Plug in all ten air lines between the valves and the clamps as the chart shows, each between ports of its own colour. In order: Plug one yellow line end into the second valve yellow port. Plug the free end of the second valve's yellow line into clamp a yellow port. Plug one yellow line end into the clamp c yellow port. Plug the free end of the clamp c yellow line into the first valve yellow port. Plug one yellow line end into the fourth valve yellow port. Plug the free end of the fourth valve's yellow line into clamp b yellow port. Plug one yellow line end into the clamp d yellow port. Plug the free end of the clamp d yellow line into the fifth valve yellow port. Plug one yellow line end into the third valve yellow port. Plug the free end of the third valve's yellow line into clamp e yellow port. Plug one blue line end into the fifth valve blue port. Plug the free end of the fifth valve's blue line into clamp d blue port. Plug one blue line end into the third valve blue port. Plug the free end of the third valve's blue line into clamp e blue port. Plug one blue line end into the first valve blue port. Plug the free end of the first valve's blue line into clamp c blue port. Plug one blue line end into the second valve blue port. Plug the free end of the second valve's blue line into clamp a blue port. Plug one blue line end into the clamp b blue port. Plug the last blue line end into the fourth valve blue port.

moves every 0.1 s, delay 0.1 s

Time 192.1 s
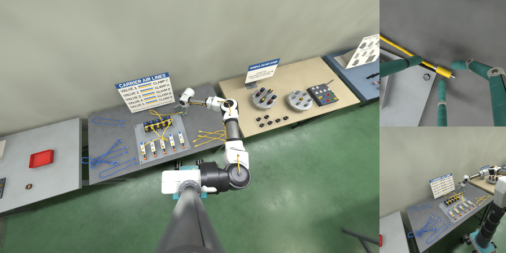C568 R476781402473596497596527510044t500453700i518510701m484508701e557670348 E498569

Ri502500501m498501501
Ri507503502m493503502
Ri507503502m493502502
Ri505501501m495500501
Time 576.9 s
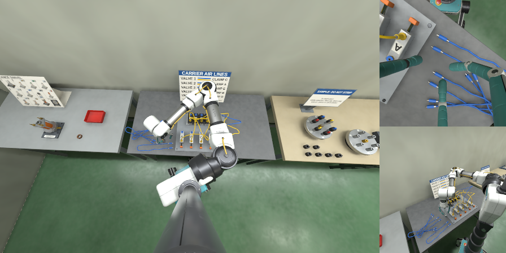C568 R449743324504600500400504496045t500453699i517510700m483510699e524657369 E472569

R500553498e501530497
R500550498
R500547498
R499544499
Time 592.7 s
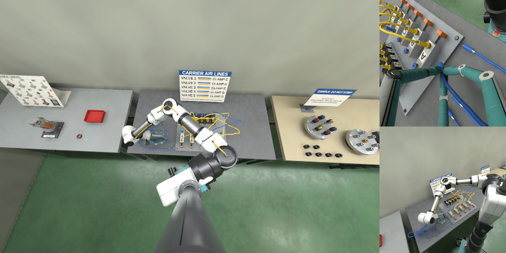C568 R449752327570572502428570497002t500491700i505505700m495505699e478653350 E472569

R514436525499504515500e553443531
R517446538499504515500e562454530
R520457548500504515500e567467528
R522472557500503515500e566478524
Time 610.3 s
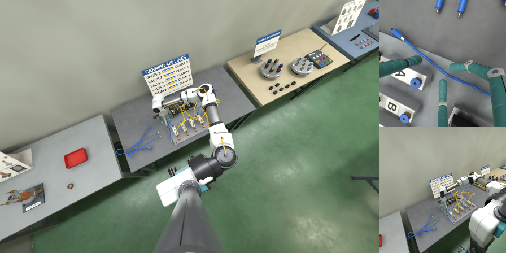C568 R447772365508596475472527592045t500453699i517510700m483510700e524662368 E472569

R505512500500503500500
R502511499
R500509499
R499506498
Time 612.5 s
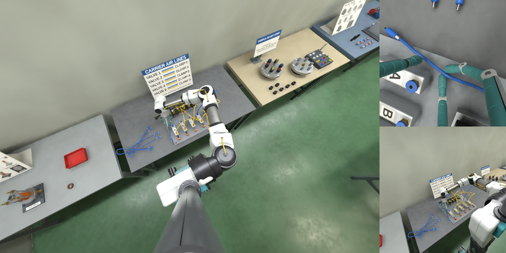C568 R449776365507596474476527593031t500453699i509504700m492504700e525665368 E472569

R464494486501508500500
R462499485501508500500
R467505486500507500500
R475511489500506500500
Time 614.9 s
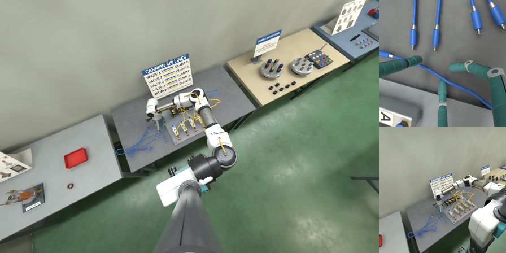C568 R432778360503597474488526596045t500453699i517510700m482510699e512668365 E472569

R514489504511501501500e517481506
R516492504512500501500e517483506
R515494504511500501500e517486505
R513496502510500501500
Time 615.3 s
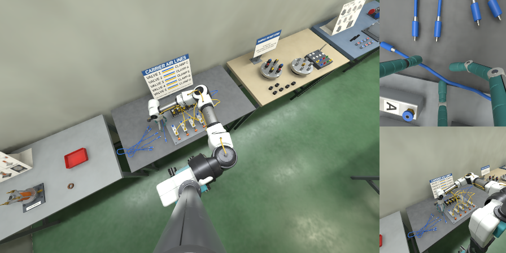C568 R436774362501599487488513598045t500453699i517510700m482510699e519661368 E472569

R509496502
hold
R501499499501500500500
R499499499
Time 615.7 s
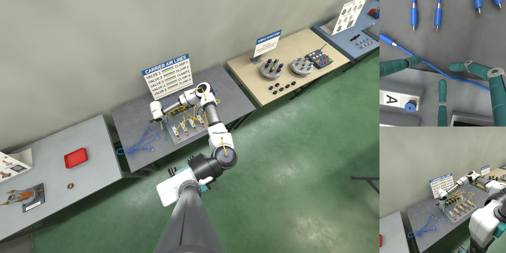C568 R439773363500600494488506599045t500453699i517510700m483510699e521659368 E472569

hold
R500498497
R502498487
R504498476501501500500
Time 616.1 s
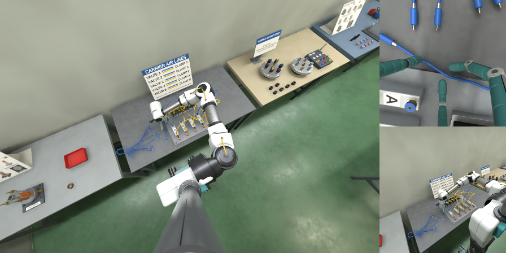C568 R439773362500600494488506599045t500453699i517510700m483510699e521659368 E472569

R507499465
R508499459502502500500e502499500
R508501458e501501500
R507503460501502500500e501502500
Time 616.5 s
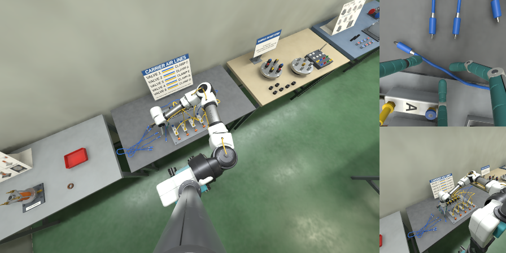C568 R442774352500600496490504599045t500453699i517510700m483510699e522660369 E472569

R506506465
R505506471501501500500
R503505481
hold
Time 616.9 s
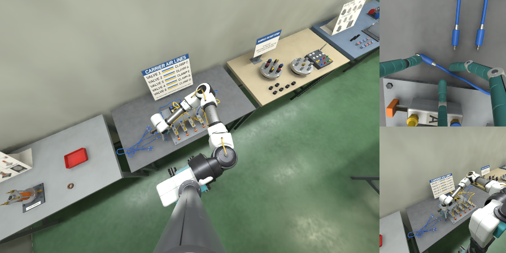C568 R444776340500600497491503600045t500453699i517510700m483510699e521661368 E472569

hold
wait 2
R500502498
R500506498
R500509498499501500500
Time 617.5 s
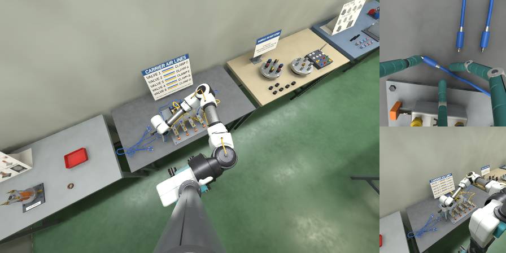C568 R444776340500600497491503600045t500453699i517510700m483510699e521662368 E472569

R500509498
R500507497
R500506497
hold
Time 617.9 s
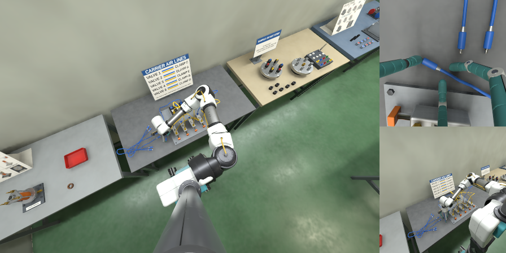C568 R444780339500600496492504600045t500453699i517510700m483510699e521665368 E472569

hold
Rt500501501
hold
Rt500502501
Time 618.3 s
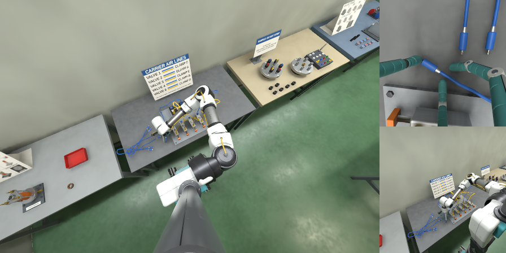C568 R444780339500600496492504600045t500453700i517510700m483510699e521665368 E472569

hold
Rt500502500i495497501m505498502
Rt500502499
Rt500502498i494497500m506497500
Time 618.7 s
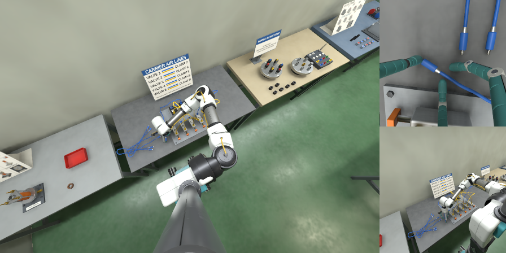C568 R444780339500600496492504600041t500453700i515508700m485509701e521665368 E472569

Ri492496499m508495499
Rt500500499m507496499
Rt500499500
Rt500498501i497498499m503498499
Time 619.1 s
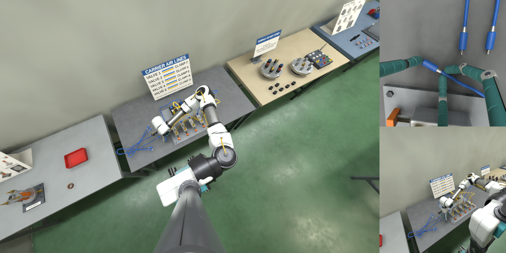C568 R444780339500600496492504600031t500454698i508505700m491505700e521665368 E472569

Rt500500502
Rt500502502
Rt500502502
Rt500502501
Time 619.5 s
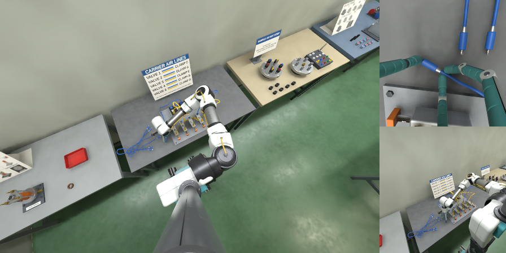C568 R444780339500600496492504600031t500453700i508504700m492504700e521665368 E472569

Rt500502500
Rt500502498
Rt500500498
Rt500499498
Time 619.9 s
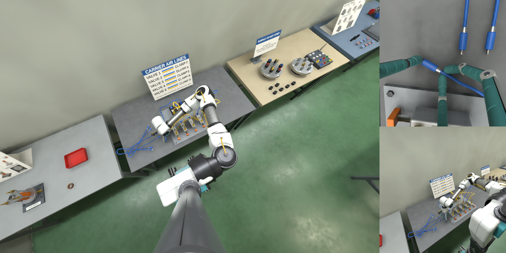C568 R444780339500600496492504600031t500453700i508504700m492504700e521665368 E472569

R500500498502500500500
hold
R500499498503500500500t500500501
Rt500501502
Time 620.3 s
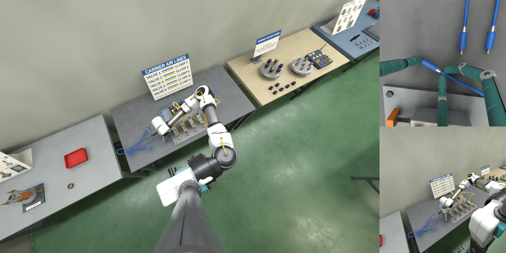C568 R444780339500600497492503600031t500452698i508504700m492504700e521665368 E472569

R499500498t500503502
Rt500504502
hold
R500501499t500504500
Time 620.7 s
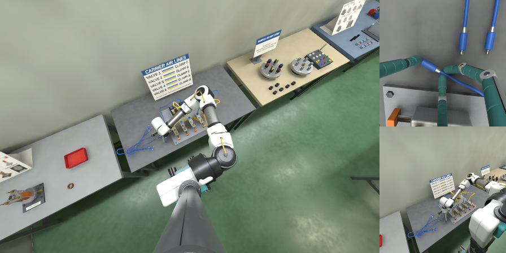C568 R444780339500600498492502600031t500453701i508504700m492504700e520665368 E472569

Rt500504498
Rt500499499i505504499m495503499
Rt500494500i504503499m496503499
Rt500491501i505503499m495503499
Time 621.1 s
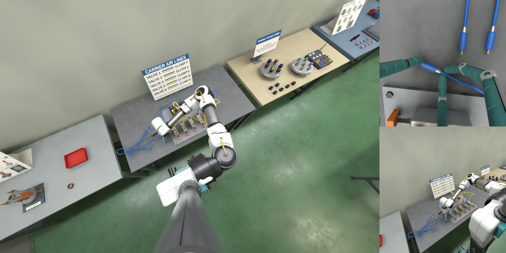C568 R444781339500600498492502600034t500454700i510506699m490506700e520665368 E472569

Rt500495501i506503500m494504500
Rt500502500
Rt500505499
Rt500505499m499500500
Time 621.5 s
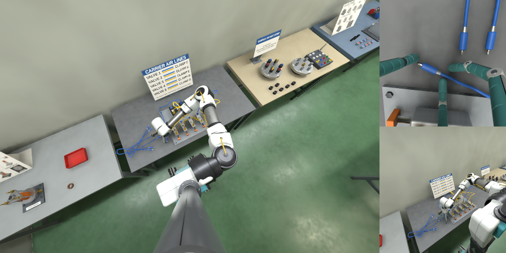C568 R444781339500600499492501600047t500449701i517509699m483510699e520665368 E472569

hold
hold
hold
hold
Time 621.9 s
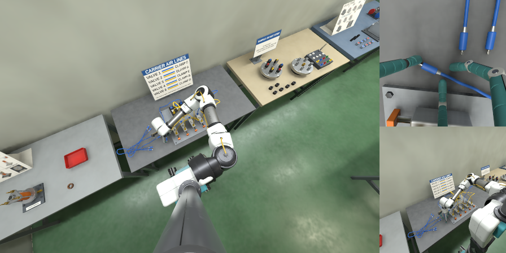C568 R444781339500600499492501600045t500452700i517510699m483510699e520665368 E472569

hold
R500499499
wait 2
R500495500
R500490500499499499500
R500487501e503489502
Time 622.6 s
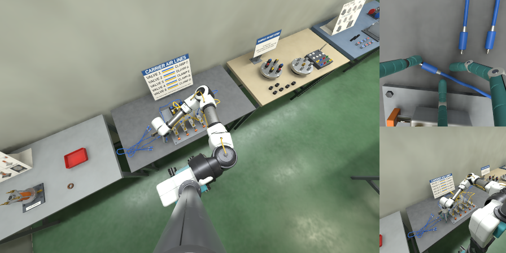C568 R444780339500600499492501600045t500452700i517510699m483510699e520665368 E472569

R500487500e503489502
R500490500499500500500e502493501
R499494499e503496501
hold
